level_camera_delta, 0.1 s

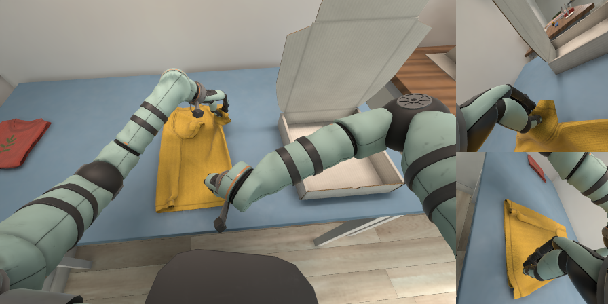R -26 524 209, 16 99 1, -72 11 69, 0, tips 12 36 104, 18 45 106, 3 42 105. L -26 488 481, 18 98 2, -75 15 -64, 2, tips 14 -34 103, 18 -48 105, 3 -47 104. Base. Head 5 50. Camera 572, -1 83 55, 100 1 0

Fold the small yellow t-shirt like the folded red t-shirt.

R505501507500501502502t500493500i500504500m500507501 L500500500500500500498t500493498i500507498m500502499 B500500500 E501500
